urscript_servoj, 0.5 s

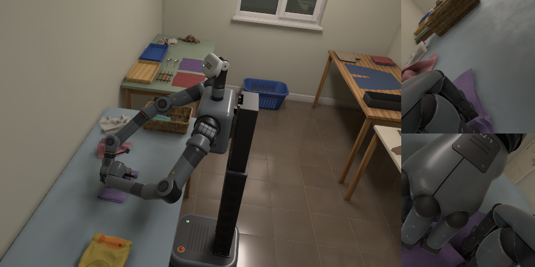R joints 78 -1 -124 30 -5 39 92, 561 183 822, 1 1 -100, -2 100 1, 11, tips 16 24 124, 24 51 125, 6 53 126, -13 49 121. L joints 20 55 -41 86 -84 57 103, 470 173 823, 2 -1 -100, -10 99 -1, 8, tips 16 -29 124, 24 -53 125, 6 -55 126, -13 -54 121. Torso joints 712. Base. Camera -18 1423 2098, 7 -82 -57, -98 -15 9
servoj([1.3556, -0.0150, -2.1681, 0.5221, -0.0813, 0.6766, 1.6029]) # right
rq_move(225) # right
set_thumb([0.016, 0.024, 0.124]) # right
set_index([0.024, 0.051, 0.125]) # right
set_middle([0.006, 0.053, 0.126]) # right
set_ring([-0.013, 0.049, 0.121]) # right
servoj([0.3526, 0.9542, -0.7070, 1.4941, -1.4660, 1.0019, 1.8046]) # left
rq_move(233) # left
set_thumb([0.016, -0.029, 0.124]) # left
set_index([0.024, -0.053, 0.125]) # left
set_middle([0.006, -0.055, 0.126]) # left
set_ring([-0.013, -0.054, 0.121]) # left
set_torso([0.712])
set_base([0.000, 0.000, 0.0000])

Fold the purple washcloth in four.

servoj([1.3409, -0.0289, -2.1772, 0.4891, -0.0765, 0.6912, 1.5963]) # right
rq_move(255) # right
set_thumb([0.021, 0.060, 0.111]) # right
set_index([0.022, 0.031, 0.116]) # right
set_middle([0.006, 0.042, 0.120]) # right
set_ring([-0.012, 0.048, 0.120]) # right
servoj([0.3528, 0.9490, -0.7097, 1.4817, -1.4654, 1.0041, 1.7976]) # left
rq_move(255) # left
set_thumb([0.020, -0.064, 0.111]) # left
set_index([0.023, -0.033, 0.117]) # left
set_middle([0.006, -0.044, 0.120]) # left
set_ring([-0.013, -0.048, 0.121]) # left
